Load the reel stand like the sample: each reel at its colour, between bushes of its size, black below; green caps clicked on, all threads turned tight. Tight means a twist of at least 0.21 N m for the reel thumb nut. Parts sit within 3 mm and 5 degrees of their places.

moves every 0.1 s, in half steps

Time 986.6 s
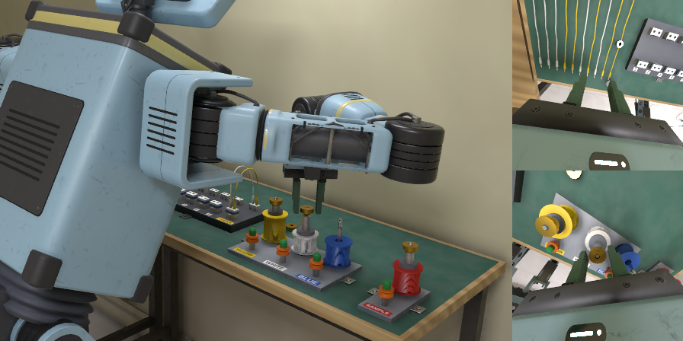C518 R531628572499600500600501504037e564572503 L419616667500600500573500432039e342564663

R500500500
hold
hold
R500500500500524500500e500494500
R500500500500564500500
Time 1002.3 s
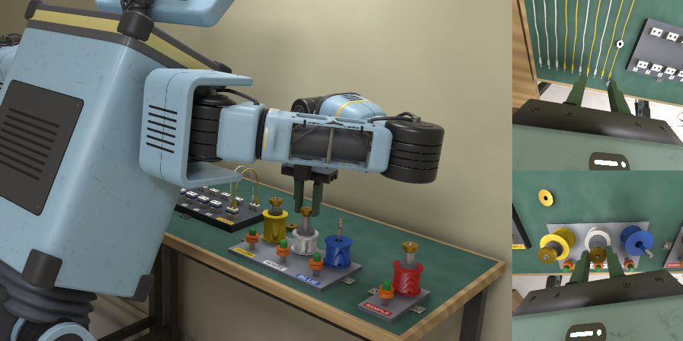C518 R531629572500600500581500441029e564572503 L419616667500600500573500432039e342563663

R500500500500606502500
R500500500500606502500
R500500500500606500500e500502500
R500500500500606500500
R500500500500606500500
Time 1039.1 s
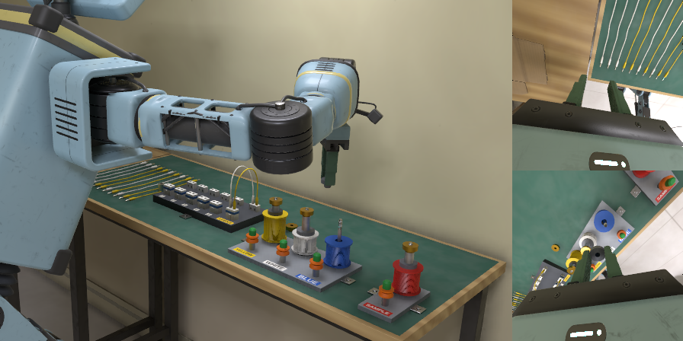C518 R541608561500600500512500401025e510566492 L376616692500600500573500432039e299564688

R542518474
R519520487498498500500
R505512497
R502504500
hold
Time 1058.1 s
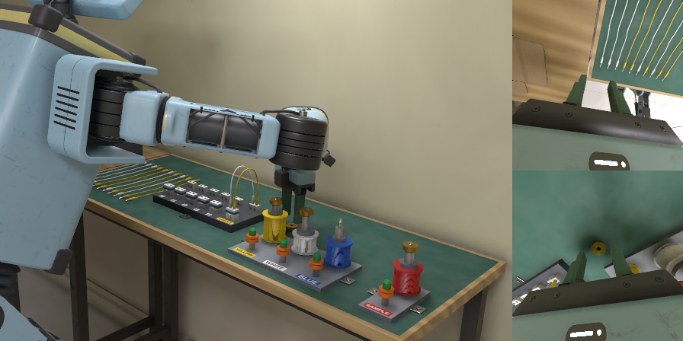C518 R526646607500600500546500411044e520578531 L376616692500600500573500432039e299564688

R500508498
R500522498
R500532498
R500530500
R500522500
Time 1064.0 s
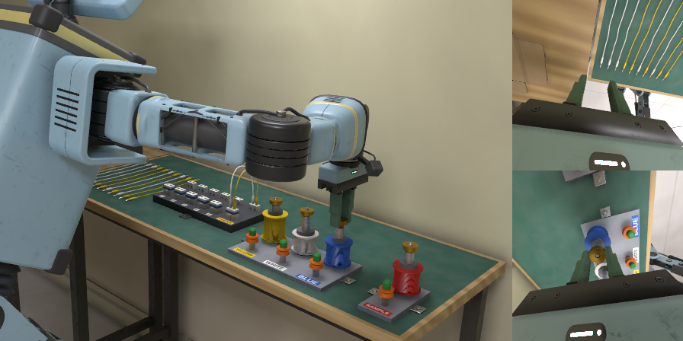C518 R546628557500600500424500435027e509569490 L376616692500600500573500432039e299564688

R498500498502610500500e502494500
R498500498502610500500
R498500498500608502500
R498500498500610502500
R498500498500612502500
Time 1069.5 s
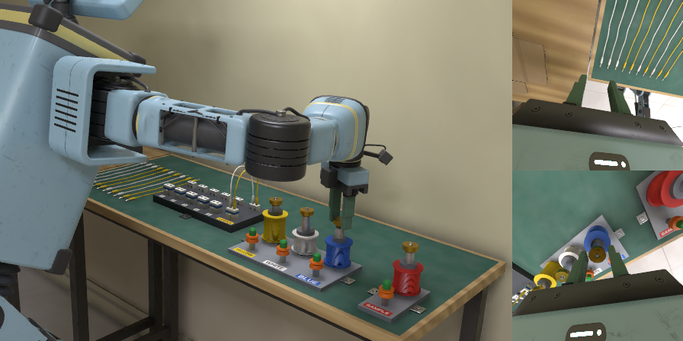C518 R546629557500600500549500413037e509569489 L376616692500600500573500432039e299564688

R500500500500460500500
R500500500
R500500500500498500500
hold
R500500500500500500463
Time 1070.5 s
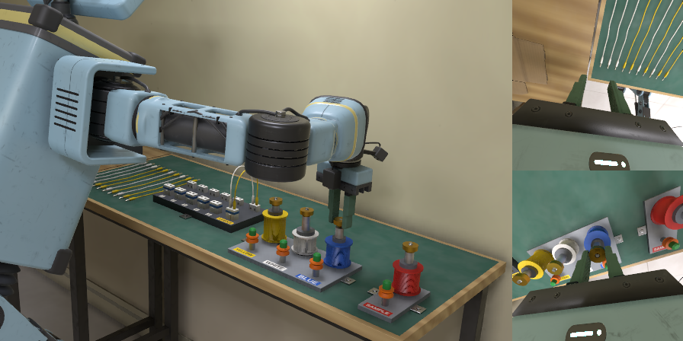C518 R546629556500600500559500419027e509569489 L376616692500600500573500432039e299564688

R500500500500596500500
R500500500500604502500e504494503
R500500500500606502500
R500500498500606500500
R500500498500606500500
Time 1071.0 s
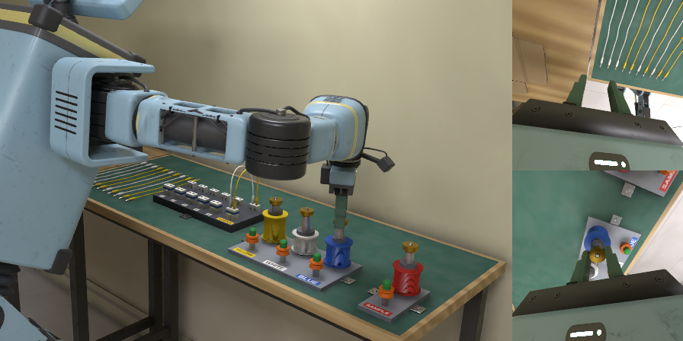C518 R546629557500600500470500405027e509568490 L376616692500600500573500432039e299564688

R500500498500606502500
R500500498500608500500
R500500498500608500500
R500500498502606500500
R498500498502606500500
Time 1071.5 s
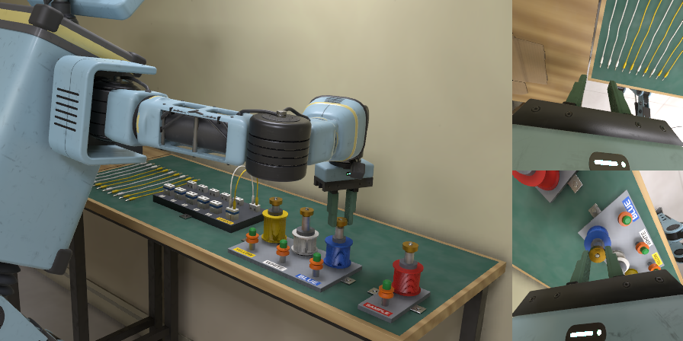C518 R546629557500600500404500472027e509569490 L376616692500600500573500432039e299564688

R498500498500606500500
R498500498500606502500e500496498
R498500498500608502500
R498500498500606502500
R496500497500606502500
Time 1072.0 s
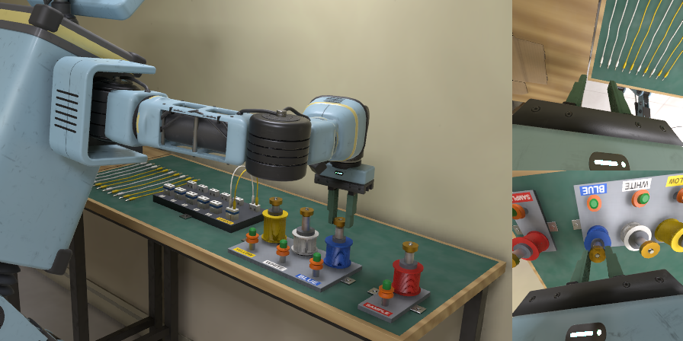C518 R547629557500600500423500564027e509569490 L376616692500600500573500432039e299564688

R496500497500606502500
R496500497502606502500
R496500497502606502500
R496500497502608502500e500494498
R496500499502606502500
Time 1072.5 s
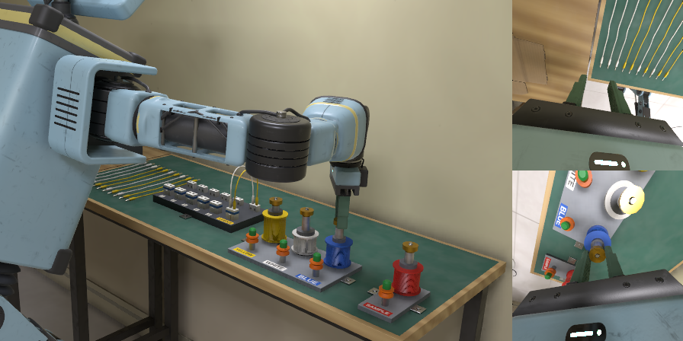C518 R547629557500600500511500599027e509569490 L376616692500600500573500432039e299564688

R496500499502606502500
R496500499502606502500
R496500499500606500500
R496500499500606500500
R498500500502606502500
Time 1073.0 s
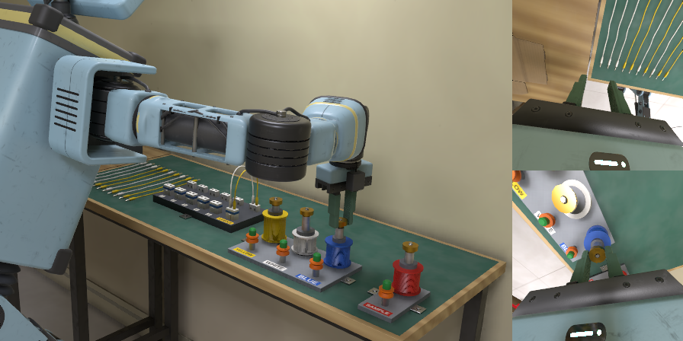C518 R547629556501600500589500546027e509569489 L376616692500600500573500432039e299564688

R498500500502606502500
R498500500502582500500
R498500500500540500500
hold
hold
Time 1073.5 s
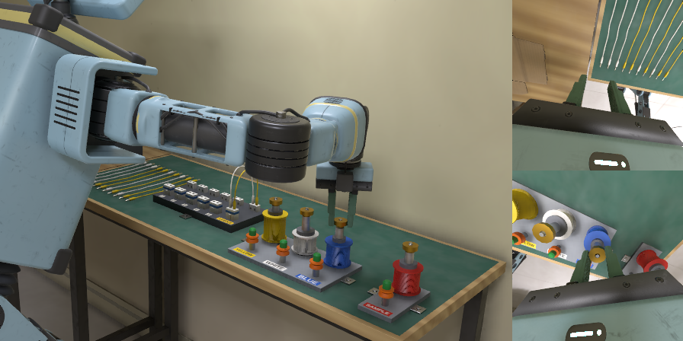C518 R546629556500600500600500491027e509569489 L376616692500600500573500432039e299564688

R498500500500500500510
hold
hold
hold
R502500500500492500500
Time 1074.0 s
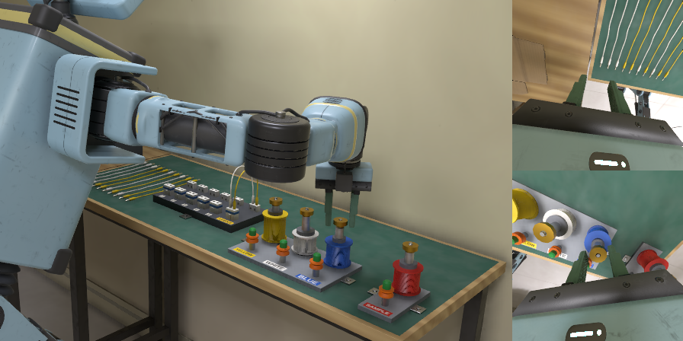C518 R546629556500600500600500491037e509569489 L376616692500600500573500432039e299564688

R500500500500456500500
R500500502500418500500e502494500
R500500500500398500500
R500498500500394500500
R500500500500394500500
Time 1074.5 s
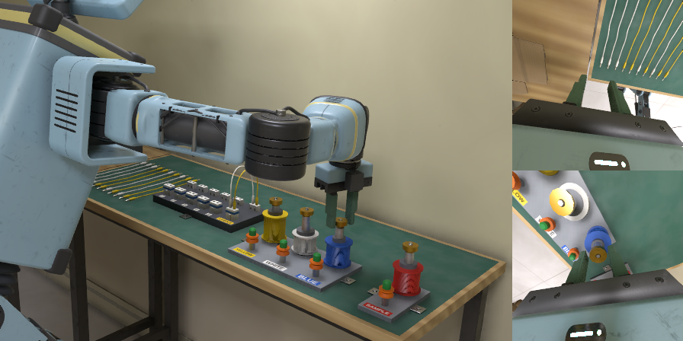C518 R546629556500600500587500549037e509569489 L376616692500600500573500432039e299564688

R500500500500394500500
R500500500500394500500
R500500500500394498500
R500500500500394498500
R500500500500394500500
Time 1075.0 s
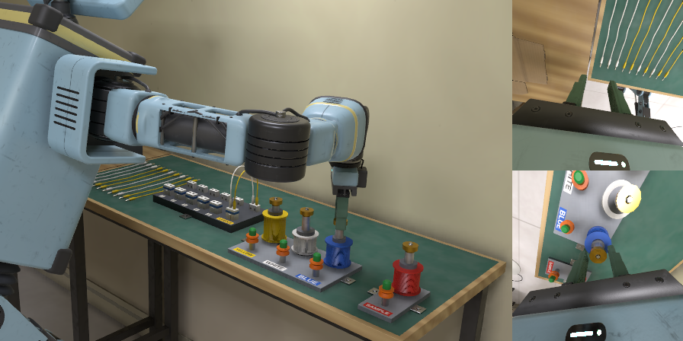C518 R546629556500600500498500600037e509569489 L376616692500600500573500432039e299564688

R500500500500394500500
R500500500500394498500e502496500
R500500500500394498500
R500500500500394500500
R500500500498394500500
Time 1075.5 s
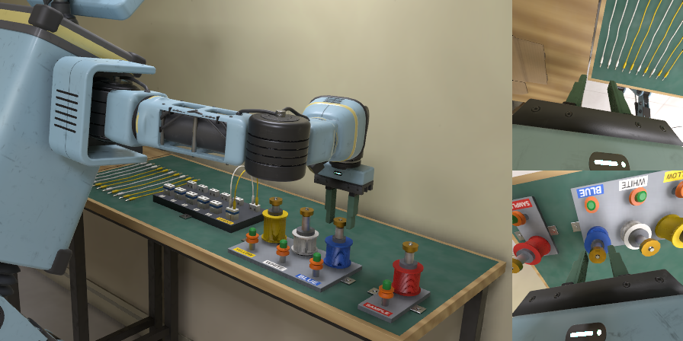C518 R546629556500600500416500554037e509569489 L376616692500600500573500432039e299564688

R500500500500394500500
R500500500500396500500
R500500500500394500500
R500500500500394498500e502494500
R500500500500394498500
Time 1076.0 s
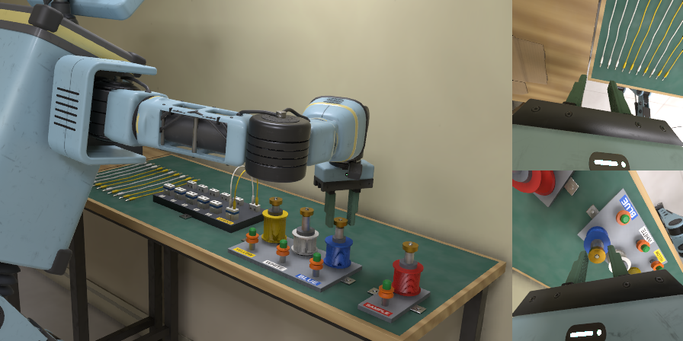C518 R546629556500600500408500460037e509569489 L376616692500600500573500432039e299564688

R500498500500394500500
R500502500500392500500
R500500500500392500500
R500500500498394500500
R500500500498394500500
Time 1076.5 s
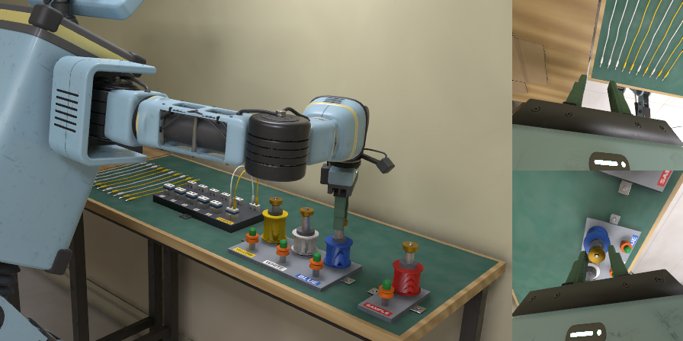C518 R546629556500600500483500402037e509569489 L376616692500600500573500432039e299564688

R500500500500394500500
R500500500500394500500
R500500500500402500500e500496498
R500500500500438500500
R500500500500476500500
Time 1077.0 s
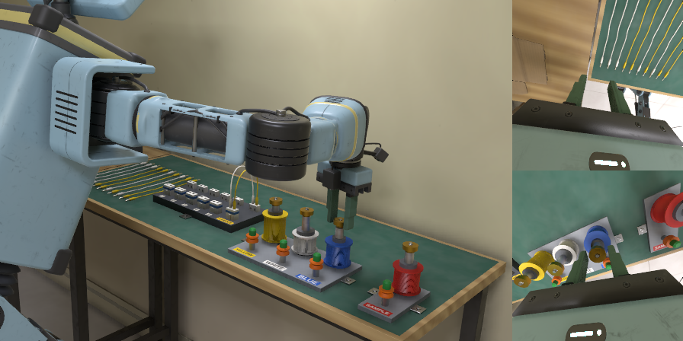C518 R546629556500600500562500422037e509569489 L376616692500600500573500432039e299564688

R500500500
hold
hold
R500500500500502500463
hold
hold
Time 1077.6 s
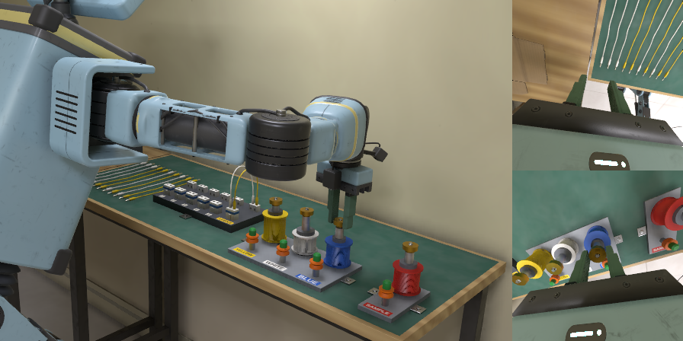C518 R546629556500600500563500423030e509569490 L376616692500600500573500432039e299564688

hold
R500500500500506500500
R500500500500542500500
R500500500500582500500
R500500500500602500500
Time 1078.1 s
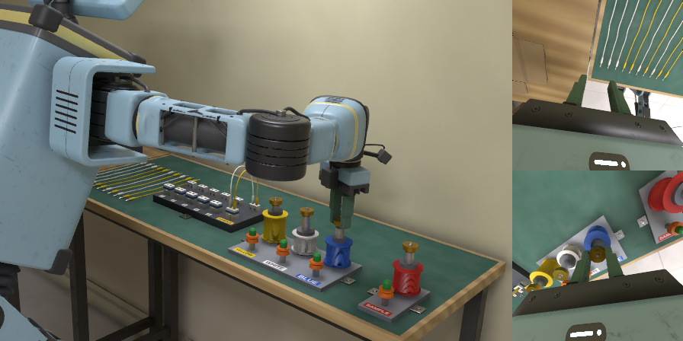C518 R546629556500600500537500407027e509569490 L376616692500600500573500432039e299564688

R500500500500606500500
R500500500500608500500
R500500498500608500500
R500500498500606500500e499496496
R500500498500606500500
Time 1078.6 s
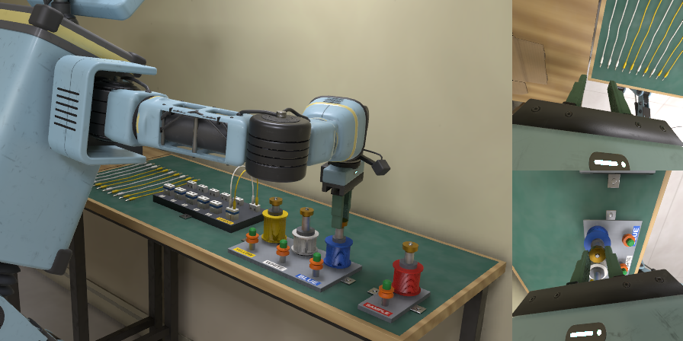C518 R546629557500600500443500418027e509569490 L376616692500600500573500432039e299564688

R500500498500606500500
R500500498502606500500
R498500498502606500500
R498500498500606500500
R498500498500606502500
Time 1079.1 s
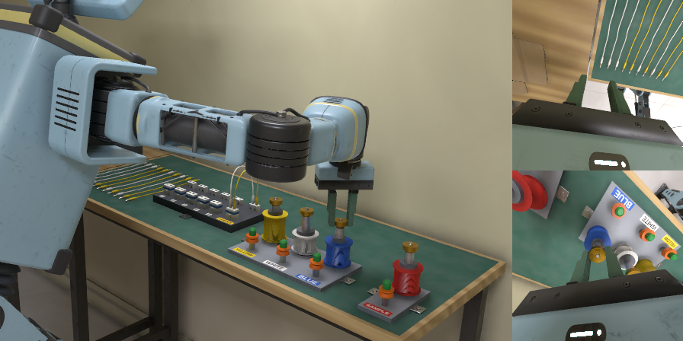C518 R547629557500600500400500502027e509569490 L376616692500600500573500432039e299564688

R498500498500606502500e502494500
R498500498500606502500
R498500498500606502500
R496500497500608502500
R496500497502606502500
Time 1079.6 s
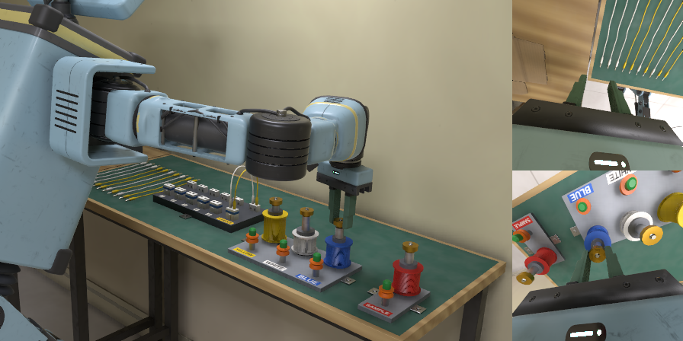C518 R547629557501600500446501584027e509569490 L376616692500600500573500432039e299564688

R496500497502606502500
R496500497502606502500
R496500499502606502500
R496500499502606502500
R496500499502608502500e500496498
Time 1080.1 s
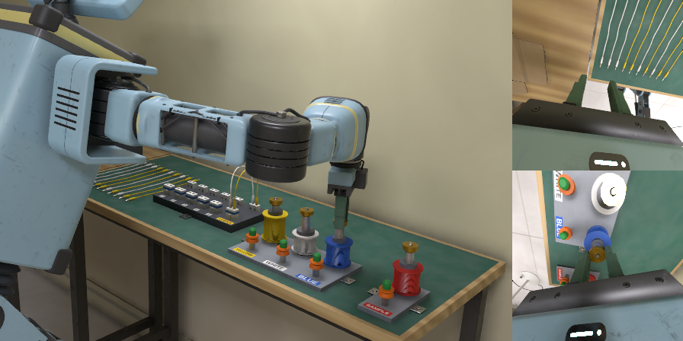C518 R547629557500600500530500595027e509569489 L376616692500600500573500432039e299564688

R496500499500608502500
R496500499500606500500
R498500500502606500500
R498500500502606502500
R498500500502598502500
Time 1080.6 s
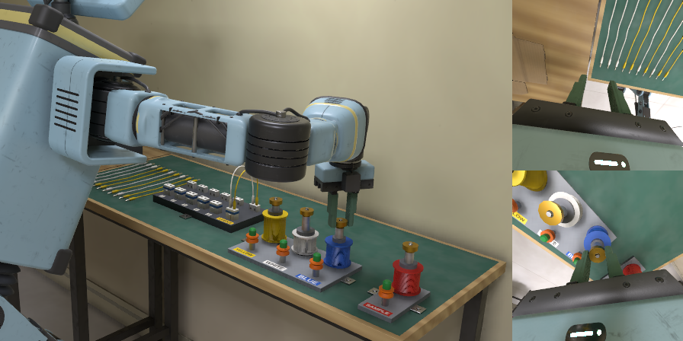C518 R547629556500600500596500527027e509569489 L376616692500600500573500432039e299564688

R498500500500562500500
hold
R498500500500504500500
hold
hold
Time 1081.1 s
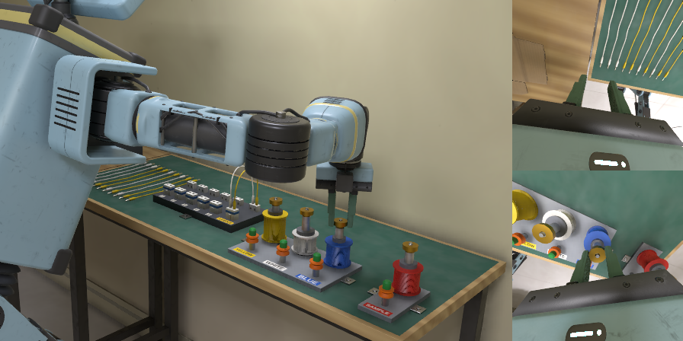C518 R546629556500600500599500490027e509569489 L376616692500600500573500432039e299564688

R498500500500500500510
hold
hold
hold
R502500500500492500500
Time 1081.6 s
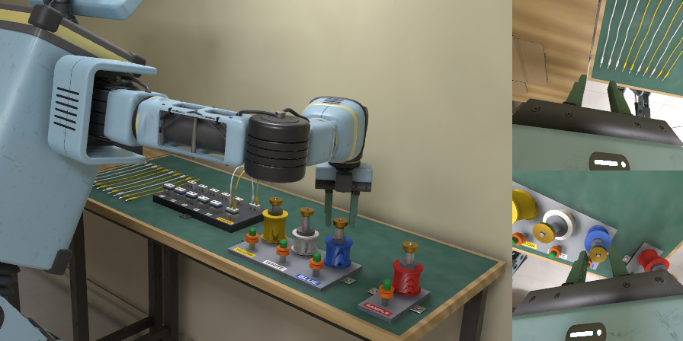C518 R546629556500600500599500490037e509569489 L376616692500600500573500432039e299564688

R502500500500456500500
R500500502500416500500e504494503
R500500502500398500500
R500498500500394500500
R498502498498394500500
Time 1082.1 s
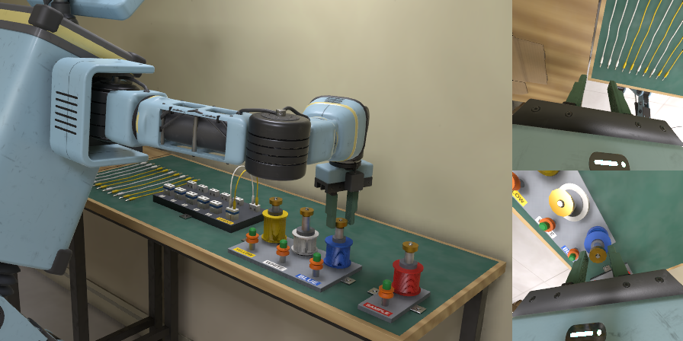C518 R546629557500600500587500549037e509569489 L376616692500600500573500432039e299564688

R500500500500394500500
R500500500500394500500
R500500500500394498500
R500500500500394498500
R500500500500396500500
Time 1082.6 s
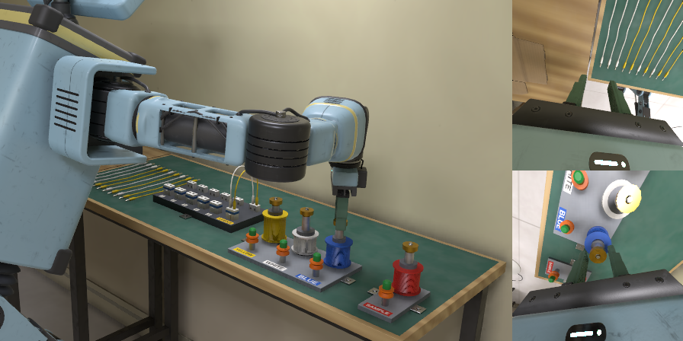C518 R546629556500600500498500600037e509569489 L376616692500600500573500432039e299564688

R500500500500394500500
R500500500500394500500e502494500
R500500500500394500500
R500500500500394498500
R500502500500394498500
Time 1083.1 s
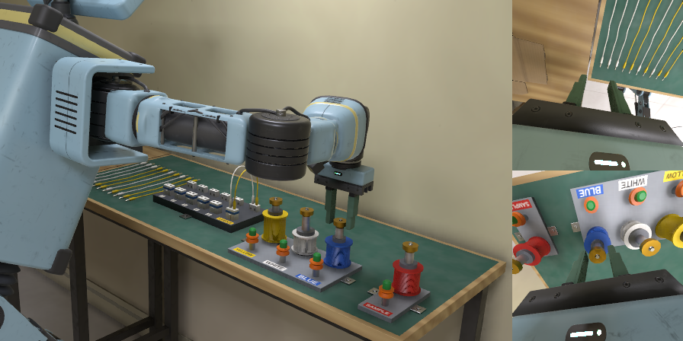C518 R546629556500600500416500554037e509569489 L376616692500600500573500432039e299564688

R500500500500394500500
R500500500500394500500
R500500500500394500500
R500498500500394500500
R500500500500394500500
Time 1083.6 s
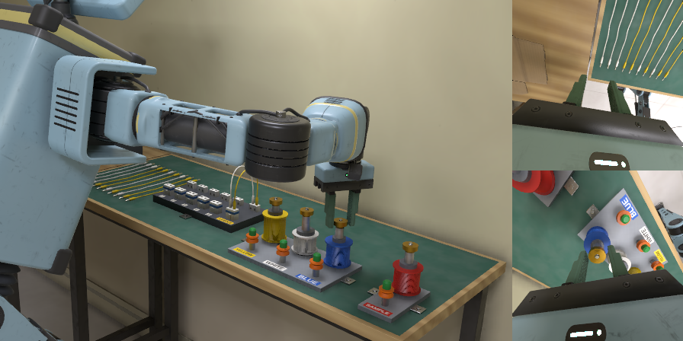C518 R546629556500600500408500460037e509569489 L376616692500600500573500432039e299564688

R500500500500394498500e500496498
R500500500500394498500
R500500500500394500500
R500500500498394500500
R500500500498394500500
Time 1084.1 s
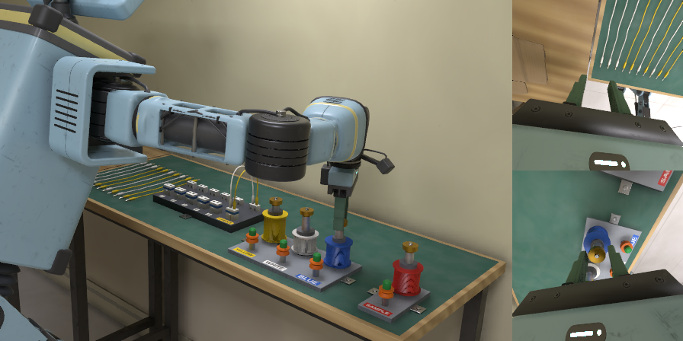C518 R546629556500600500482500402037e509569489 L376616692500600500573500432039e299564688

R500500500500394500500
R500500500500396500500
R500500500500402500500
R500500500500436500500e502494500
hold
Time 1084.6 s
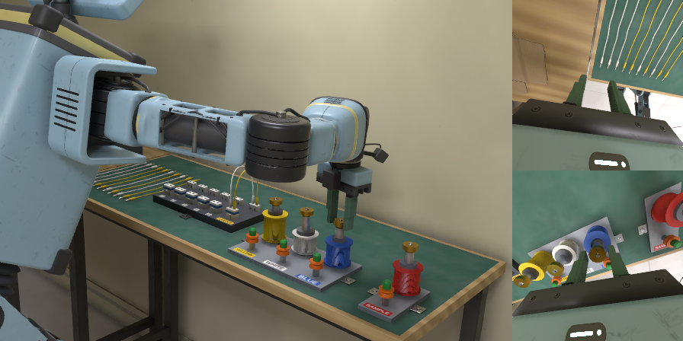C518 R546629556500600500563500422037e509569490 L376616692500600500573500432039e299564688

hold
hold
R500500500500500500463
hold
hold
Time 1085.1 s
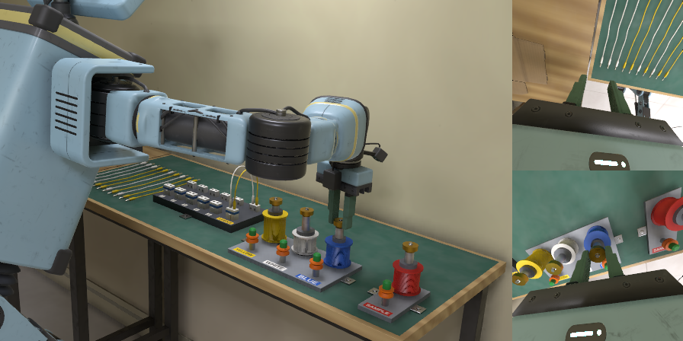C518 R546629556500600500564500423027e509568490 L376616692500600500573500432039e299564688

hold
R500500500500524500500
R500500500500566500500
R500500500500594500500
R500500500500604500500
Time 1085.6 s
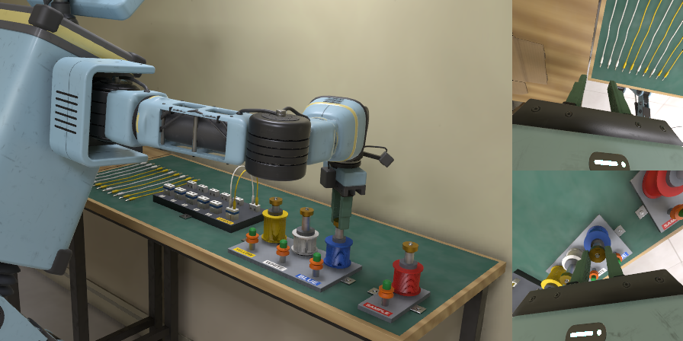C518 R546629557500600500519500402027e509569490 L376616692500600500573500432039e299564688

R500500500500606500500
R500500498500606500500
R500500498500608500500
R500500498500608500500
R500500498500606500500e502494500
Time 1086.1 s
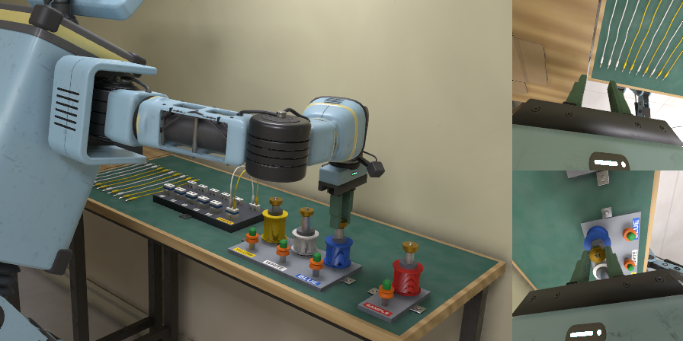C518 R546629557500600500429500430027e509569490 L376616692500600500573500432039e299564688

R500500498502606500500
R500500498502608500500
R498500498500606500500
R498500498500606502500
R498500498500606502500
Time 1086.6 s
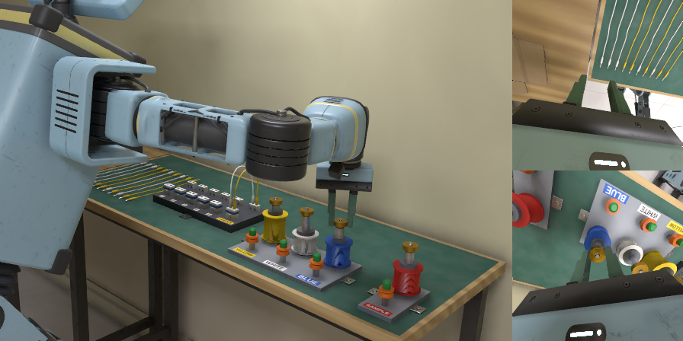C518 R547629557500600500402500520027e509569490 L376616692500600500573500432039e299564688

R498500498500606502500
R498500498500606502500
R496500497500606502500
R496500497502606502500
R496500497502606502500e499496496
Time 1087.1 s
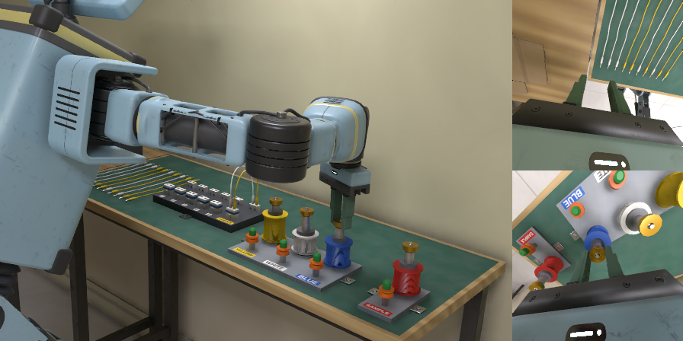C518 R547629557500600500462500593027e509569490 L376616692500600500573500432039e299564688

R496500497502606502500
R496500497502606502500
R496500499502606502500
R496500499500608502500
R496500499500606502500
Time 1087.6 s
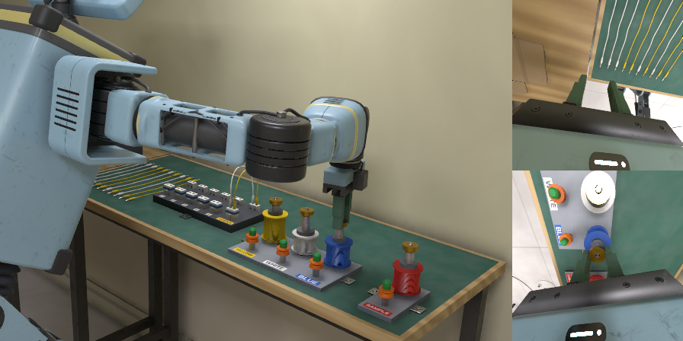C518 R547629556500600500548500588027e509569490 L376616692500600500573500432039e299564688

R496500499502606502500
R496500499502606500500e500494498
R498500500502606500500
R498500500502606502500
R498500500502582500500
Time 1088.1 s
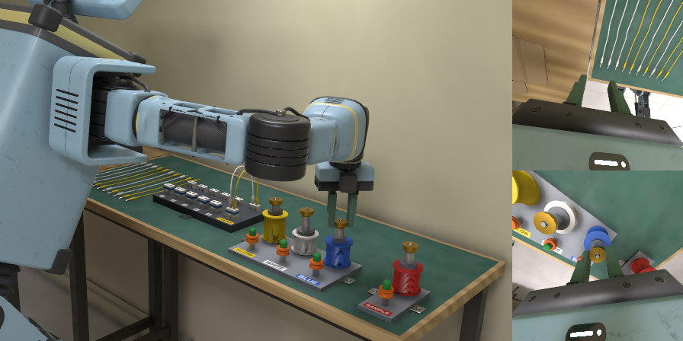C518 R547629556500600500600500501027e509569489 L376616692500600500573500432039e299564688

R498500500500542500500
hold
hold
hold
R498500500500498500510
hold
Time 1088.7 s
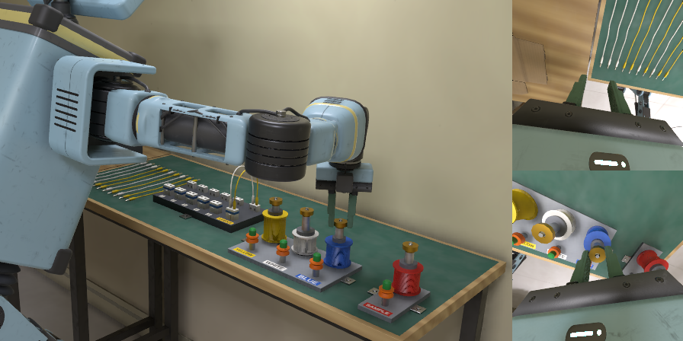C518 R546629556500600500600500491029e509569489 L376616692500600500573500432039e299564688

hold
R500500500500500500500
R502500502500476500500
R502500502500436500500
R500500500500406500500
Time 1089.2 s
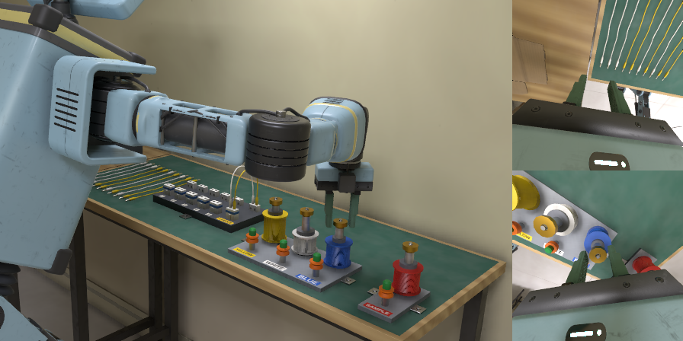C518 R546629557500600500599500512037e509569489 L376616692500600500573500432039e299564688

R500500498500394500500
R500500500500392500500
R500500500500394500500
R500500500498394498500e500496498
R500500500500394498500
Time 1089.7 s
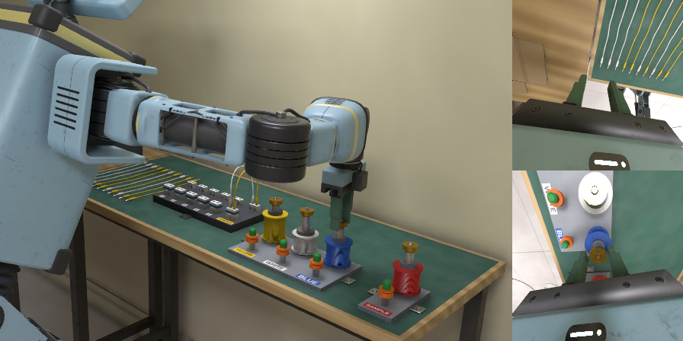C518 R546629556500600500545500589037e509569489 L376616692500600500573500432039e299564688

R500498500500394500500
R500502500500394500500
R500500500500394500500
R500500500500394500500
R500500500500394498500
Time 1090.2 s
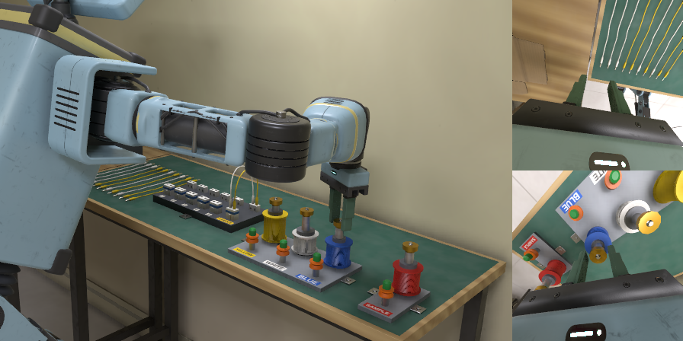C518 R546629556499600500451500587037e509569489 L376616692500600500573500432039e299564688

R500500500500394498500e502494500
R500500500500394500500
R500500500500394500500
R500502500500394500500
R500500500500394498500
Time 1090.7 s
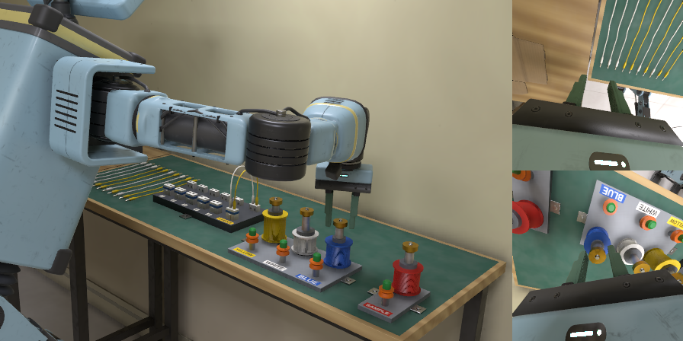C518 R546629556500600500400500508037e509569489 L376616692500600500573500432039e299564688

R500500500500394498500
R500500500500394500500
R500498500500394500500
R500500500498394500500
R500500500498394500500e500496498
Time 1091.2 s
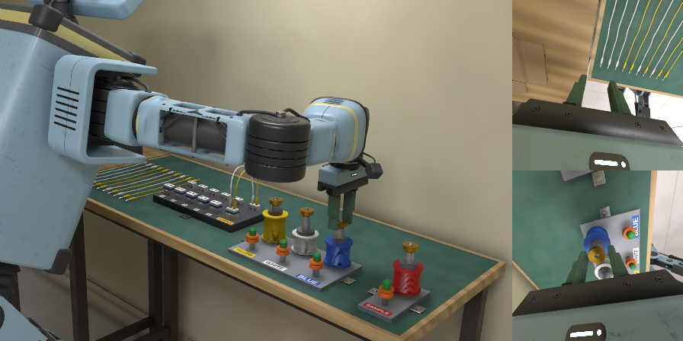C518 R546629556500600500438500421037e509569489 L376616692500600500573500432039e299564688

R500500500500394500500
R500500500500396500500
R500500500500394500500
R500500500500394500500
R500500500500394500500
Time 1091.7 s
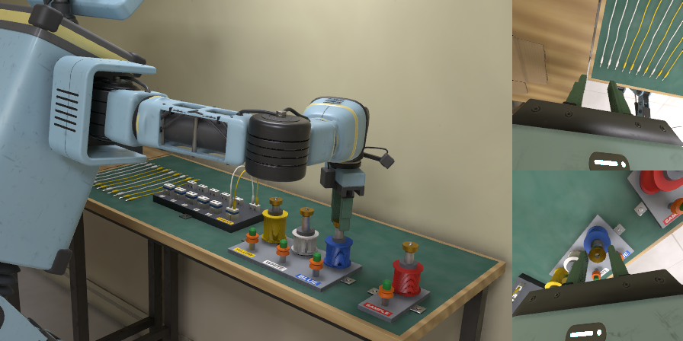C518 R546629556500600500522500402037e509569490 L376616692500600500573500432039e299564688

R500500500500418500500
R500500500500458500500
R500500500
hold
R500500500500502500463
